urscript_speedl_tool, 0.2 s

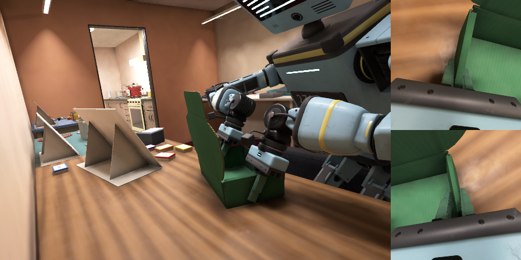R 52 274 765, -50 86 -11, -23 0 97, 18. L 113 299 532, -46 88 -11, -24 0 97, 9. Base. Camera 321, -2 21 98, 99 11 0

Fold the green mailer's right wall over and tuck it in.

speedl(in_tool([-0.005, 0.002, 0.014, 0.01, -0.01, 0.01]), a=5) # right
rq_move(233) # right
speedl(in_tool([0.000, 0.000, 0.000, 0.00, 0.00, 0.00]), a=5) # left
rq_move(255) # left
set_base([0.000, 0.000, 0.00])
